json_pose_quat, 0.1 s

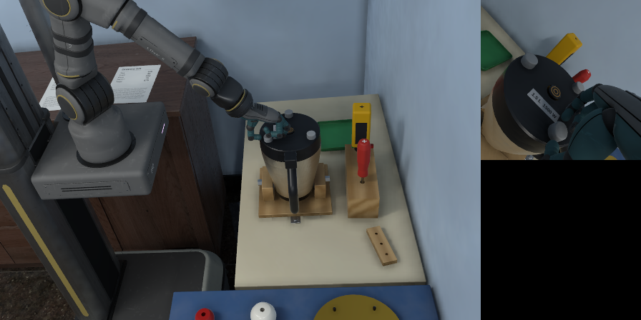R 470 -50 205, 0 0 -100, 100 1 0, 18, tips 14 18 91, 14 61 92, 5 37 62. Base. Camera 550 -928 952, -13 73 -67, 99 6 -13
{"arm": {"position": [0.470, -0.050, 0.205], "rotation": [0.001, -0.703, -0.712, 0.001], "gripper": 0.018, "thumb": [0.014, 0.018, 0.091], "index": [0.014, 0.061, 0.092], "middle": [0.005, 0.037, 0.062]}, "base": [0.000, 0.000, 0.000]}

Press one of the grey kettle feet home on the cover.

{"arm": {"position": [0.470, -0.050, 0.217], "index": [0.014, 0.060, 0.092]}}
